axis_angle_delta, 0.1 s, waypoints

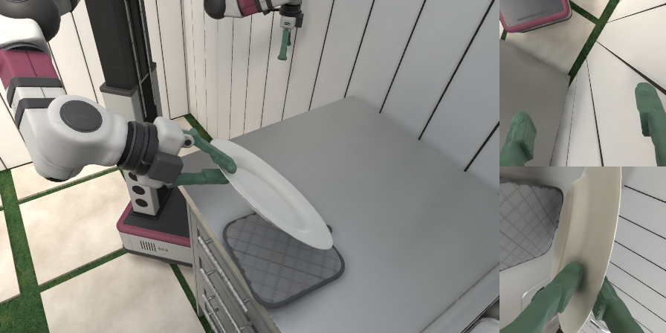R 360 -569 198, 75 42 -51, 35 39 85, 3. L 373 210 37, 0 0 -100, 0 100 0, 100. Camera 450 -926 568, -10 71 -70, 98 20 7

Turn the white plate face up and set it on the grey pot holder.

right position: 1.6 -0.3 -4.7; rotation: 0.48 -0.46 -0.75 22.6; gripper: 0.0
left position: -0.1 0.1 0.0; rotation: -0.72 -0.64 0.29 0.1
